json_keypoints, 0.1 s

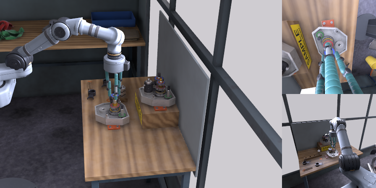R 658 -95 142, 0 0 -100, -81 -58 0, 36. Base. Camera 519 -1633 1020, 15 86 -49, 99 -16 2
{"arm": {"points": [658.5, -95.2, 262.0, 681.1, -78.7, 142.0, 635.2, -111.4, 142.1]}, "base": [0.0, 0.0, 0.000]}

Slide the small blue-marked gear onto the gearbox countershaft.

{"arm": {"points": [659.5, -96.0, 248.0, 678.2, -81.2, 127.9, 639.1, -109.3, 128.0]}}
